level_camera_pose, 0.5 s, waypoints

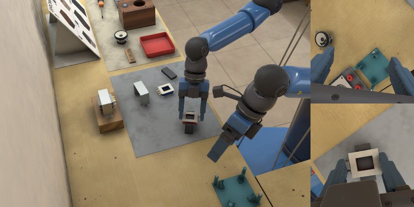R 101 854 732, -6 90 -44, -99 -1 12, 58. L 158 727 514, -40 91 -15, 55 36 75, 94. Camera 908, -2 73 68, 100 2 0
R525714433494590456401499512058 L539682378460591485555536575094

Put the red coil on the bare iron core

R525716433494590456401500512051
